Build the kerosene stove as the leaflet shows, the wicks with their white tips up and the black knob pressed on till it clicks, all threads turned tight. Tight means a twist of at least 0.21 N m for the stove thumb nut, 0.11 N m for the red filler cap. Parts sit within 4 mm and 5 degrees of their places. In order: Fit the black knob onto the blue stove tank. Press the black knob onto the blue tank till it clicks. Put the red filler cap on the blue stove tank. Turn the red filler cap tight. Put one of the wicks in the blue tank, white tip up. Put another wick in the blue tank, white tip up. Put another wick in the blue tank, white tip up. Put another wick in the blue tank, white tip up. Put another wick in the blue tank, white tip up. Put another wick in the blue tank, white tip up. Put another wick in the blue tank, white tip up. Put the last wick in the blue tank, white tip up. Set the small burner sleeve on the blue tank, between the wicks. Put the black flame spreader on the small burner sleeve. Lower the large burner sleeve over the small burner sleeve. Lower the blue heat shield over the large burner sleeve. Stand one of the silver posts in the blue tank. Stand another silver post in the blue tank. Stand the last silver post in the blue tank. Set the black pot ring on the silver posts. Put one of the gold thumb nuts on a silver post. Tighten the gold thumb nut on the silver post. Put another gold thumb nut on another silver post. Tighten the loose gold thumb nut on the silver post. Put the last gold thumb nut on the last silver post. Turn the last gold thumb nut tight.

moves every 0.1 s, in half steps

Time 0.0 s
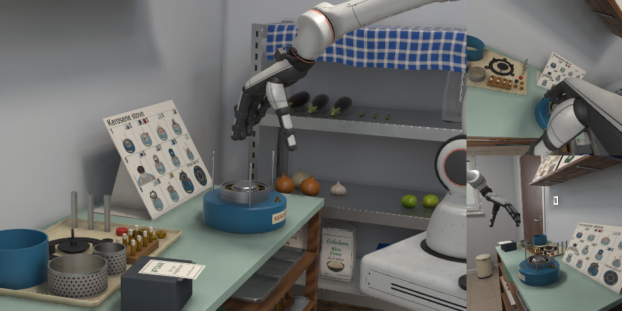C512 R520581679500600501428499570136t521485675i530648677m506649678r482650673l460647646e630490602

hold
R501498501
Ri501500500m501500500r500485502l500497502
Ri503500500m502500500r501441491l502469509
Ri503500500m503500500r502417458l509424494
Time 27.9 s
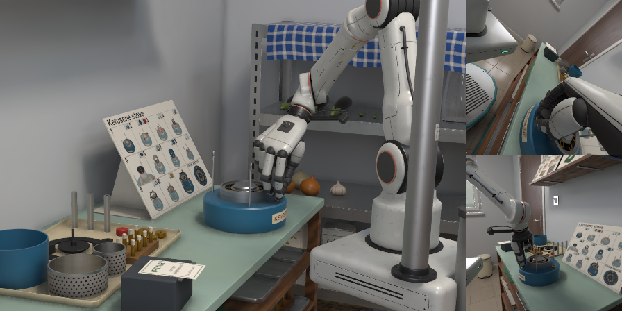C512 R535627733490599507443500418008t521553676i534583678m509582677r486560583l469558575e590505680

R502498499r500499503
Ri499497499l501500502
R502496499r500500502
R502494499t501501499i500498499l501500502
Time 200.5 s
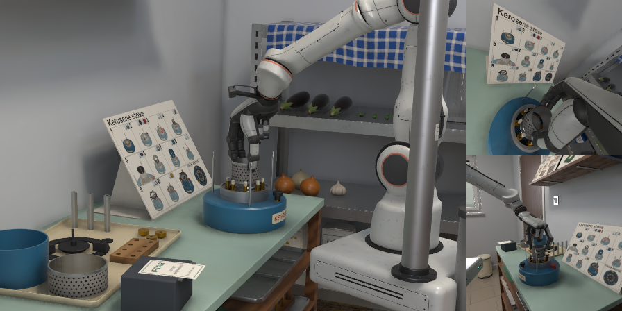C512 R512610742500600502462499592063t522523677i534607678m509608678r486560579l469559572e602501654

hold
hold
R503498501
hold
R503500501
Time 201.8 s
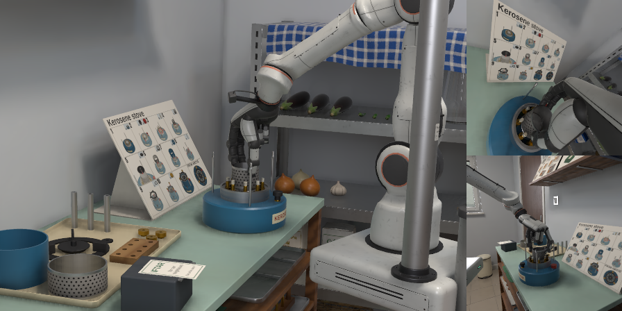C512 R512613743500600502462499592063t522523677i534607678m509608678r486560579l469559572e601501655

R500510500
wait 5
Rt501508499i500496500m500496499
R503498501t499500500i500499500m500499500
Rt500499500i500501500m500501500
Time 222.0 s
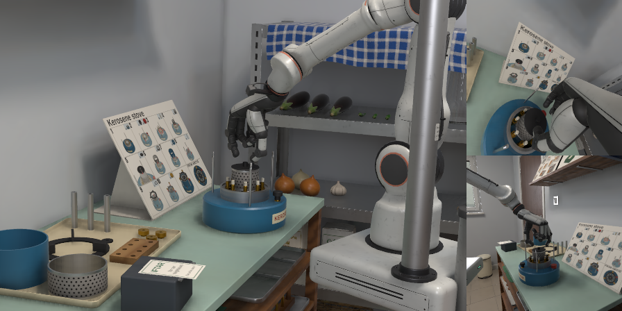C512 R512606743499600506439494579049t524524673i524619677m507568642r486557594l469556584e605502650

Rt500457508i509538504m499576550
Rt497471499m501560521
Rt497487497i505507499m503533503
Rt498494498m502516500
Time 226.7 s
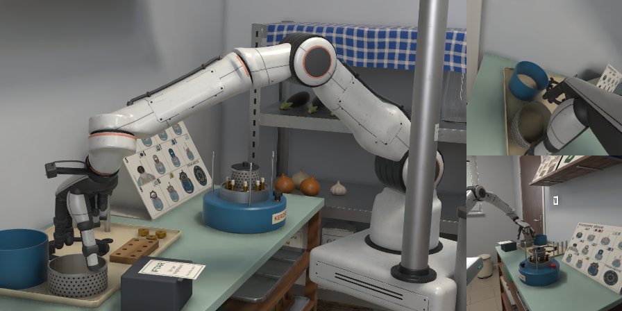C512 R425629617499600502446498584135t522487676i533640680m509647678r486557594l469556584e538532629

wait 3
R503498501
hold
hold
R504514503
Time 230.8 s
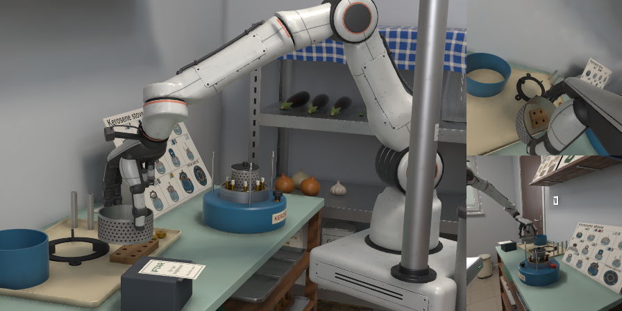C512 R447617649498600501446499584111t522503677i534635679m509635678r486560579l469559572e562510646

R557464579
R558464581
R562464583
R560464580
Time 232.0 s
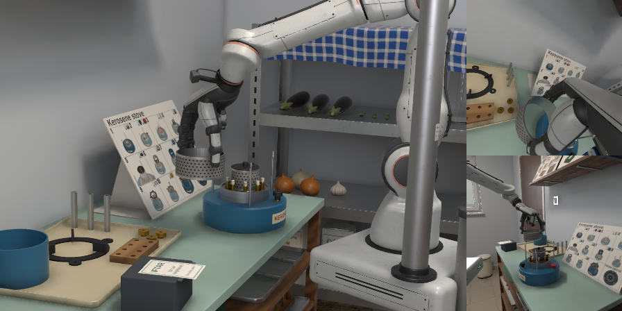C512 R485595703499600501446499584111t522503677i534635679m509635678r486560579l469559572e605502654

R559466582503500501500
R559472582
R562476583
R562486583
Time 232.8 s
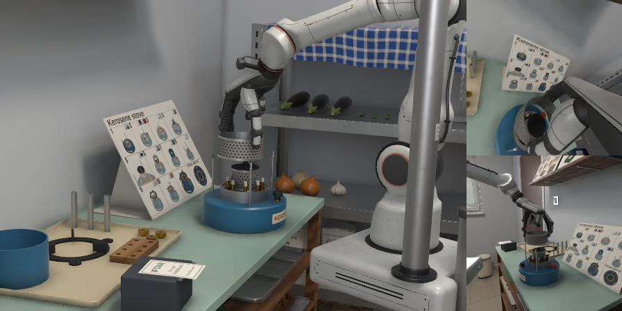C512 R510593738499600501446499584111t522503677i534635679m509635678r486560579l469559572e609502647

R520562526
R510554511
R504536503
R502518499
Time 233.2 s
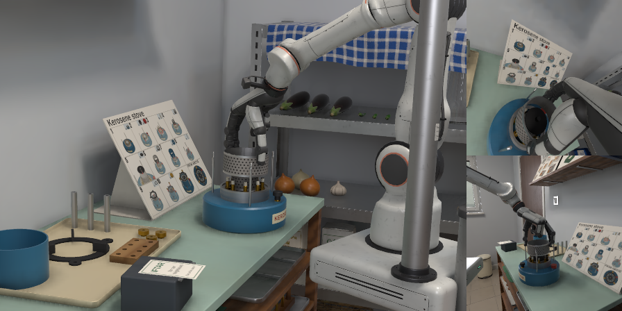C512 R513604742499600501446498584111t522503677i534635679m509635678r486560579l469559572e606502650

hold
hold
hold
R500498500
R500500500
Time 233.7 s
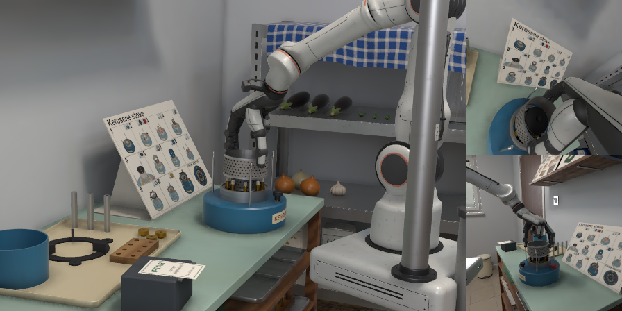C512 R513605742499600502446498584111t522503677i534635679m509635678r486560579l469559572e606502650

R500512500501500497500
R500526500500500496500
R500530500
R501526502
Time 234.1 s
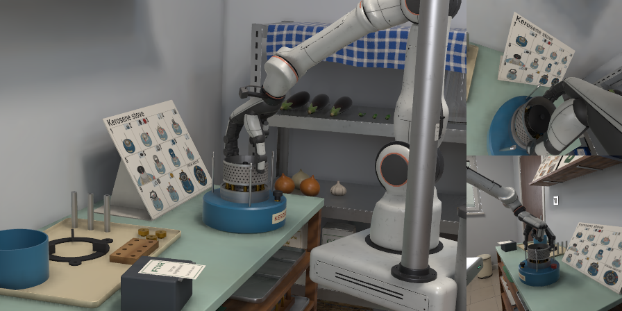C512 R512610742501600502446499584111t522503677i534635679m509635678r486560579l469559572e603502652

R502514499
R502502499
hold
hold
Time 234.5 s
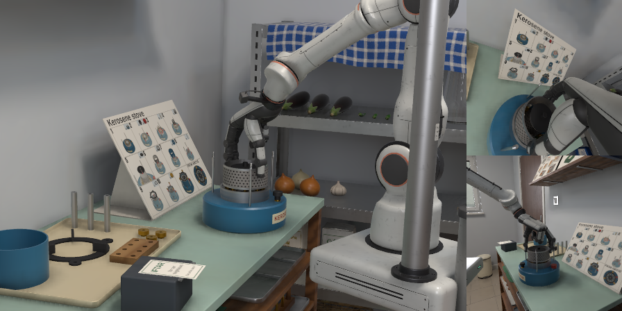C512 R512612742501600502446499584111t522503677i534635679m509635678r486560579l469559572e603501653

hold
R501500502
hold
R500502500
R502504499
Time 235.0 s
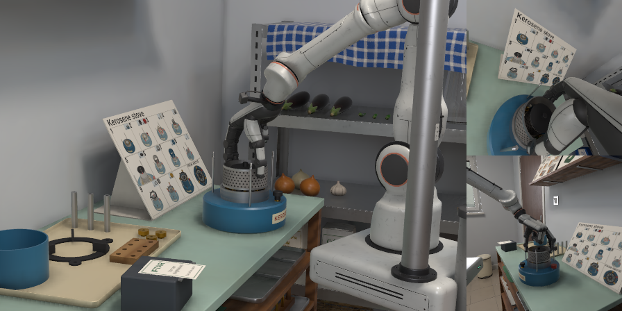C512 R512613742501600502446499584111t522503677i534635679m509635678r486560579l469559572e602501653

R502506499
R502504499
R502506499
R502506499
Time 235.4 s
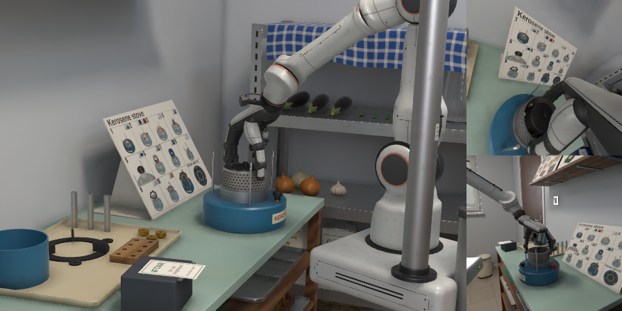C512 R512614742501600502446499584111t522503677i534635679m509635678r486560579l469559572e602501654

R503504501
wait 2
R500500500
Rt501515501i500495501m500491500r500501500
Rt500505500i500498500m500497500
Rt500499500i500501500m500501500r500499500
R502498499t500499500i500501500m500501500r500499500
R502498499t500499500i500502500m500502500
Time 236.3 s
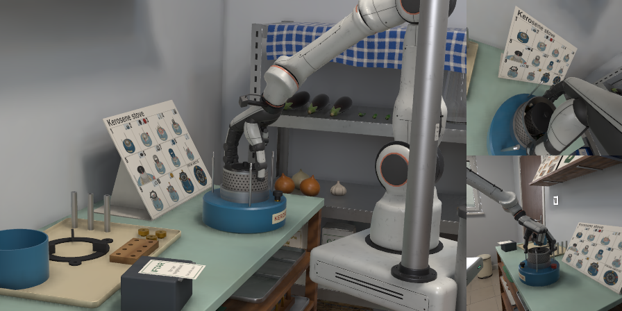C512 R512614742501600502446499584115t522500677i534637679m509636678r486560580l469559572e601501654

Rt500498500i500502500m500502500
Rt500492500i500506500m500506500r500500502l500499502
Rt500491500i500506500m500506500r500499502l500500504
Rt500493500r500498508l501497507
Ri500499500r500498506l501499504
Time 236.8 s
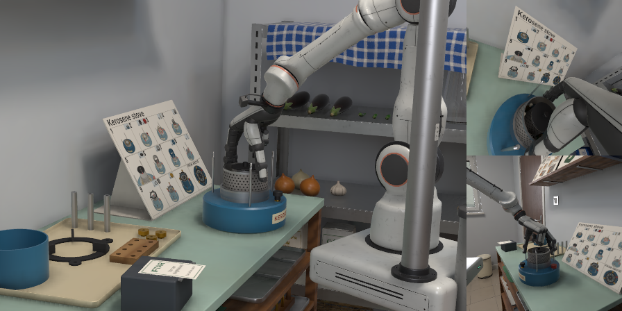C512 R512614742501600502446499584131t521491677i534642679m509643678r486558583l469558577e601501654

Ri500500499l501498506
Ri500502499r500500503l501498504
R501500497i500503498r500500503l501498504
Ri500504498r500500503l501500502
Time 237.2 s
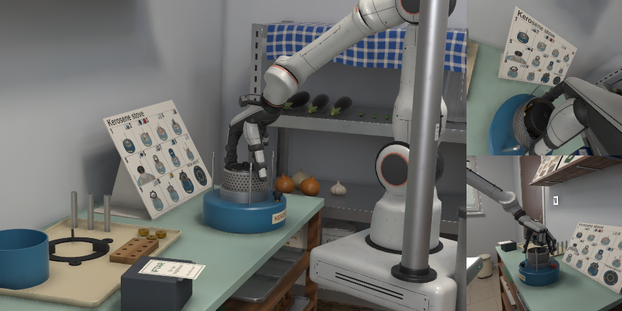C512 R512614742501600502446499584129t521490677i533639680m509643678r486557589l470555583e602501654

R502500499i500505497r500500503l501500502
Ri500506496r500500503
Ri501506496r500500503l500500501
R500488500i501502500
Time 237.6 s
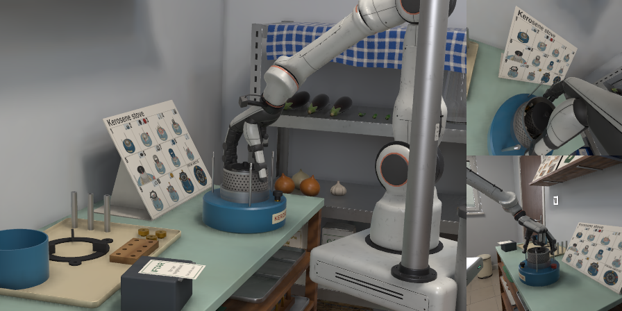C512 R512614742501600502446499584132t521490677i533644676m509643678r486557593l470555585e601501654

R500472500
R502460499
R502460499
R500472500
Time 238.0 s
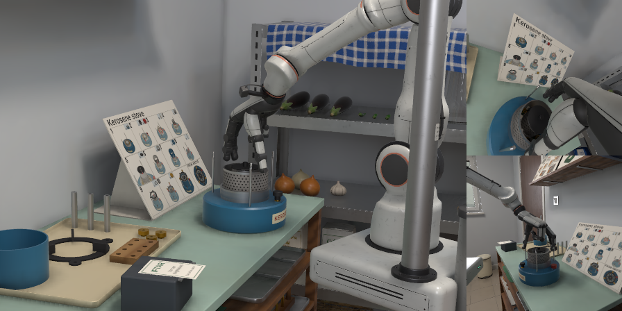C512 R512607742501600502446499584132t521490677i534644678m509643678r486557594l470555585e604502651

R500488500
hold
hold
Rt500498499i499502499
Rt500488496i499514493m500508496r499500508l501500502
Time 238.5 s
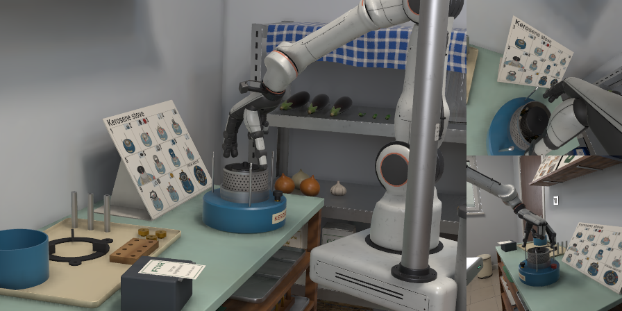C512 R512606742501600502446499584132t521490677i534644678m509643678r486557594l470555585e605502651

Rt497475489i498528483m499516491r497515539l501499520
Rt500466481i497531479m498535478r493562563l495530557
Rt501470477i497526477m497534475r494617541l488591553
Rt499483485i498514486m498522482r498611505l484620507
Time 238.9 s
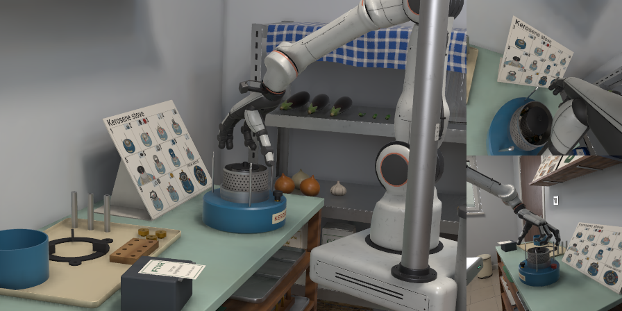C512 R512606742501600502446499584136t522456659i531677655m507677657r480620660l464589646e605502651

Rt500493492i499507492m499509491r503566483l491588473
Rt500498496r503520489l498536472
Rl501509489
R499490498t500505503i500494507m500493507r500494506l504494508
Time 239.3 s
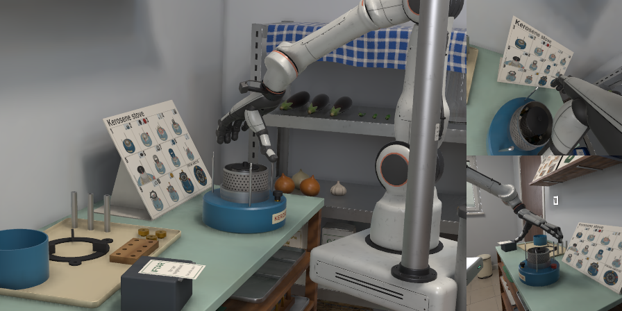C512 R512606742501600502446499584136t521448649i530684648m506685648r482685643l456678617e605502651

R496472496500498500500t500510509i500488512m500488512r500488512l504489513
R482460482500496500500t500512511i500487512m500488512r500488512l503488513
R462456463500494500500t500511509i500487511m500488511r500489511l501488511
R442468446500492500500t500510507i500488510m500488510r500489510l500488510
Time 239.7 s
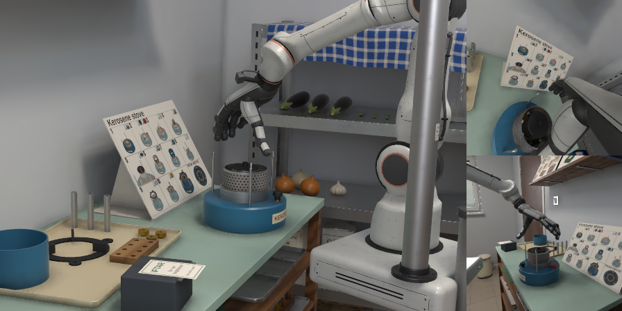C512 R508599738501600502444499583136t521460660i530670662m506672662r482672657l460663634e607502650

R429484433500490500500t500510506i500489509m500488509r500488510l500495504
R421500427498490501500m500493505r500492505l500496503
R418512425498488501500t500504503i500495504m500495504r500494504
R420516428498488501500t500502501i500496502m500496502r500496502
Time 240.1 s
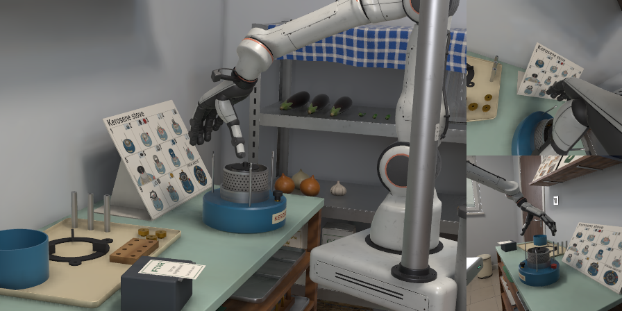C512 R490597722501600503438498578136t521471667i529659671m506660671r482660666l460655640e603501654

R420516428496488502500t500503502m500497502
R420514428497488504500t500503502i500498501
R421516427499488503500t500501499i500497501m500498501
R421516427499488503500t500497498i501500500m499500500
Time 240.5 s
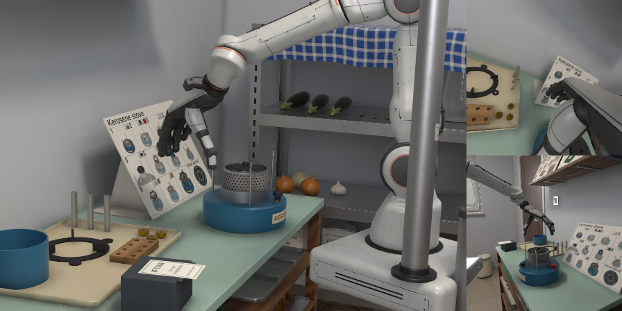C512 R472601706501600503431499573136t521474669i529656673m506657673r482658668l460655641e592502658

R422516429497488504500t500501501
R420516428497486504500t500509504i500498501m500498500
R420514428496486502500t500517506i499493503m500496501
R419514426496486502500t500501500i500501499m501500500
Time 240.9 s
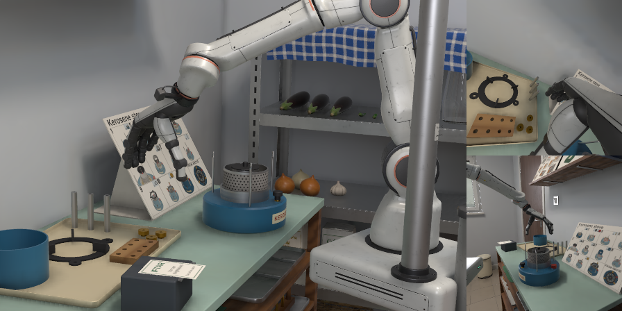C512 R454605689501600502424499566136t521482672i530653674m506655674r482658668l460655641e579504658

R422514429499486503500i500504499m500502500
R421514427499486503500t500492498
R419514426497488504500
R420514428497488504500
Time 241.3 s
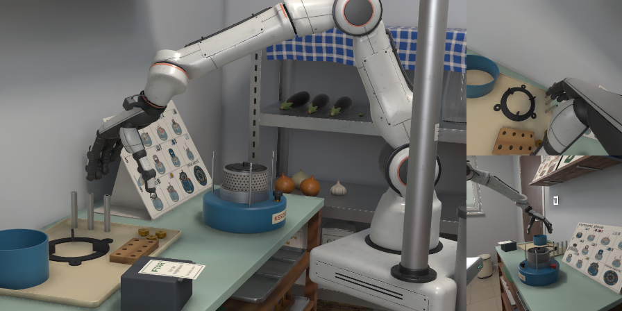C512 R436608673501600502418500558136t521476671i530657673m506657674r482658668l460655641e564509656

R420514428500488504500
R420514428500488504500
R422514429497488504500
R421514430497488504500
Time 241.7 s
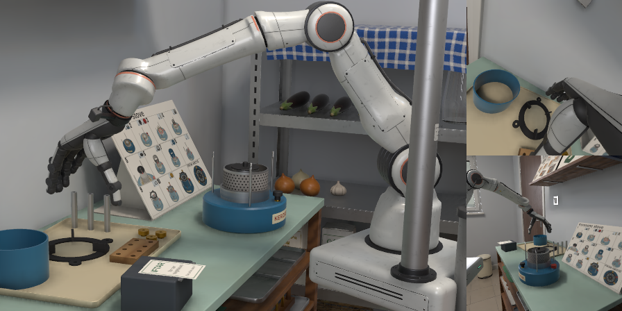C512 R418612657500600502414499550136t521476671i530657673m506657674r482658668l460655641e549517652

R420514428497488504500
R420514428499488503500
R420512428500490504500
R424514433498490505500
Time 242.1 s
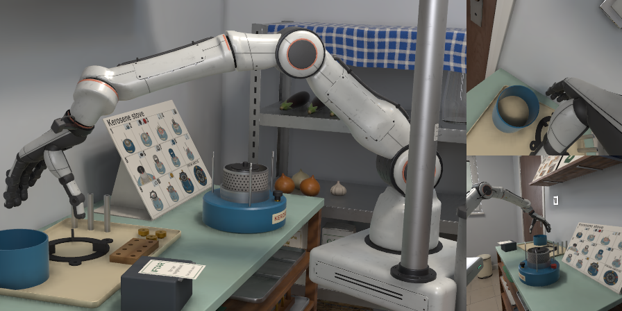C512 R400615641500600502410499543136t521476671i530657673m506657674r482658668l460655641e534532646

R432518440497492504500
R449522456497494504500
R470522475
R487514491500498504500
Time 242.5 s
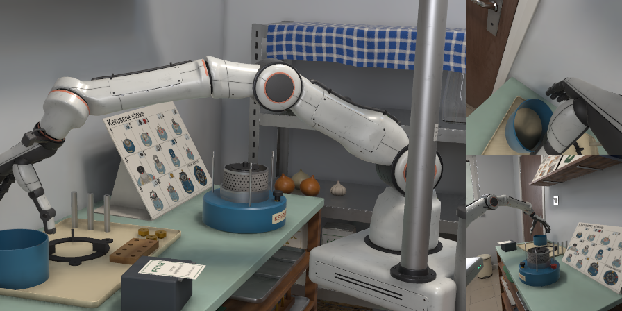C512 R389621630500600501408500539136t521476671i530657673m506657674r482658668l460655641e523547641

R497504499
R501500502
hold
hold
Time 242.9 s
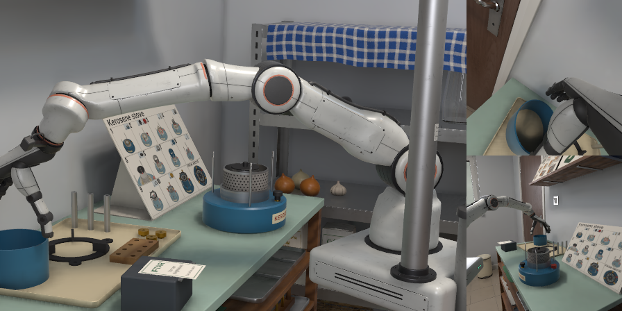C512 R388622630499600501408498538136t521476671i530657673m506657674r482658668l460655641e523547641

hold
hold
R504494500
hold
hold
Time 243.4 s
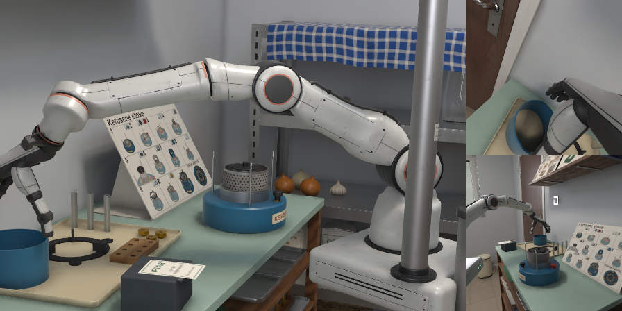C512 R388621630498600501408498538136t521476671i530657673m506657674r482658668l460655641e523547641

hold
R505516502
R508532503
R507538501
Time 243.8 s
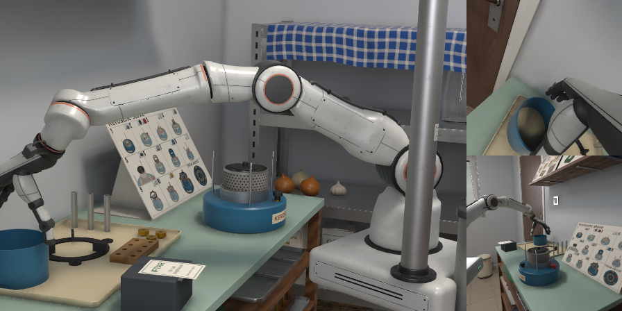C512 R389626630499600501408498538136t521476671i530657673m506657674r482658668l460655641e523547641

R503528501498500501500
R503516501
hold
hold
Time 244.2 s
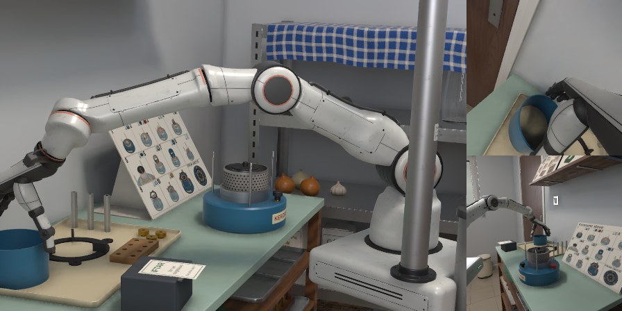C512 R389629630498600500408498538136t521476671i530657673m506657674r482658668l460655641e523547641

R504498500t500503502i500496503m500497502r500498501l500497502
R502500499t500508505i500490505m500491504r500493505l500492505
R502500499t500512506i500485505m500488504r500489505l501490506
Rt500513504i500485503m500488502r500488503l501491506
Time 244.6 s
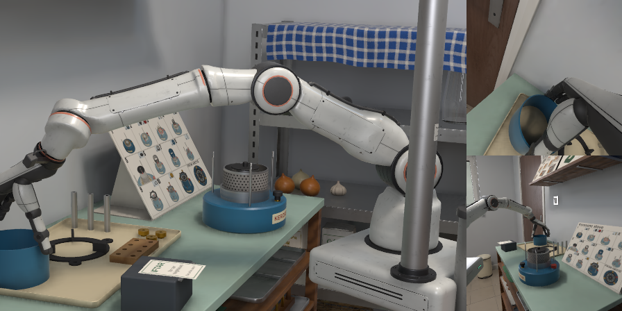C512 R389630630498600500408498538136t521484675i530646678m506646678r482649673l460646646e523548641

Ri500499500m500494501r500488501l500494504
Rt500499500i500504499m500495500r500495500l500495503
Rt500507502i500493502m500498500r500495500l500496502
Rt500516504i500486503m500494500
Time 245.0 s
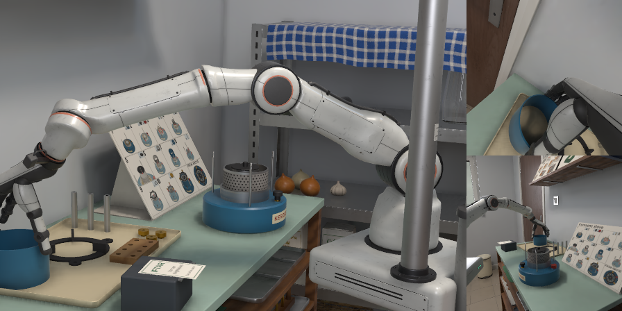C512 R389630630498600500408498538136t521485675i530645678m506644678r483639673l461639650e523548641

Rt501527506i499483504m500493501
Ri499486503m500493501
Rt500529505i499482502m500489500r500497500l500498501
hold
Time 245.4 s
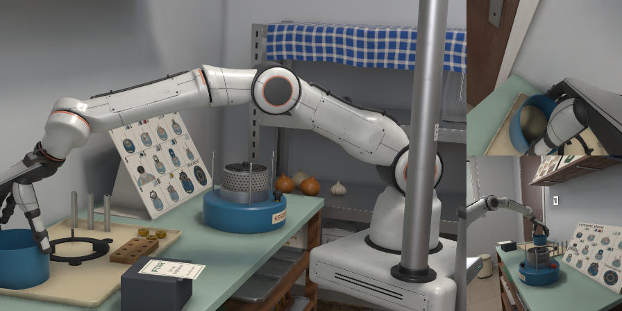C512 R389630630499600500408499538136t521486676i530643677m505643678r483637673l461636651e523548641

Rt500528505
Rr500496501
R503494501
R503480501
R505460502
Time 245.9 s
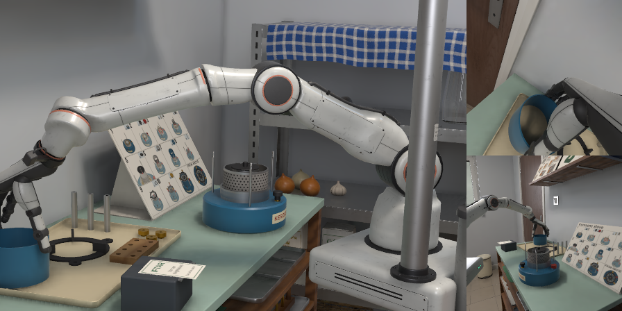C512 R389628630499600500408499538135t522486676i530642677m505642677r482636673l461636652e523547641

R513434507i499484503m501490501r500499500
R523418515
R538416532
R554424547502502499500
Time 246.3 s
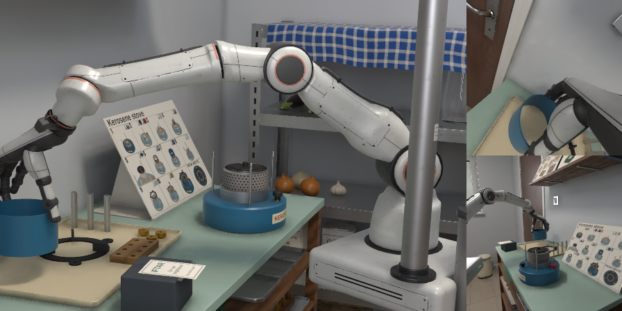C512 R395612635498600500408498538135t522487676i530643677m506643678r482636673l461636652e529537644

R564432557502506499500
R571442561499508498500
R576452567499508498500
R578462566501508497500t498528505
